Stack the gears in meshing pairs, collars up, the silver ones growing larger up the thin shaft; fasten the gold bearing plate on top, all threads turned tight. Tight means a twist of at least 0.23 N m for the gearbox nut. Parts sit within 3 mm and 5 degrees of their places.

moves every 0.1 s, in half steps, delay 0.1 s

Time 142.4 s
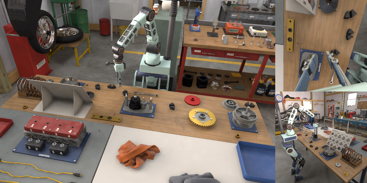C535 R465730611501600500475500597041e518613663

R412500562
R412500562500498500500
R411500564
R413500560502498501500
R414500563501498503500
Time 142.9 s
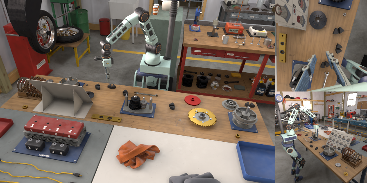C535 R441731628501600500473500596041e507616664

R411500564499498502500
R414500563500498500500
R412500562502498501500
R413500560
R417500558499498502500
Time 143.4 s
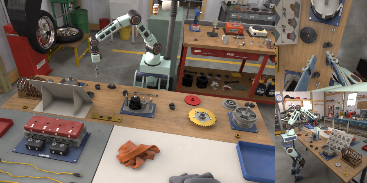C535 R417730645501600500472500596041e493623667

R432500549
R452500533
R475500517
hold
R500500500502500501500
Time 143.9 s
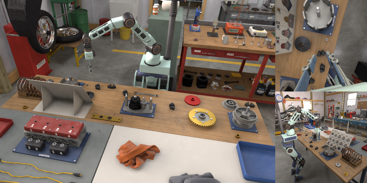C535 R405731653501600499471501596041e485627669

hold
hold
B500498500
B500495500
B500492500
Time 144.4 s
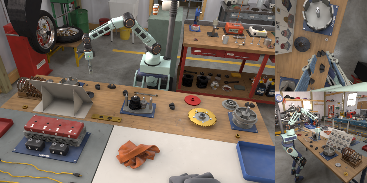C535 R405731654500600500471500596041e485627669

B500489500
B499486500
B499483500
B499481500
B500478500
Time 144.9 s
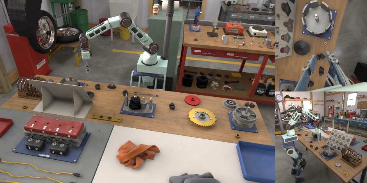C535 R397731655500600500471500596041e477627671

B500475500
B499472500
B499471500
B499469500
B499467500
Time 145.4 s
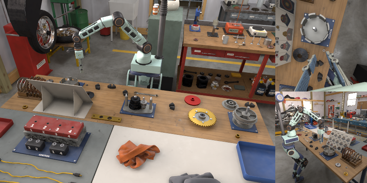C535 R382731658500600500471500596041e462627673

B499465500
B499463500
B499463500
B499462500
B499461500
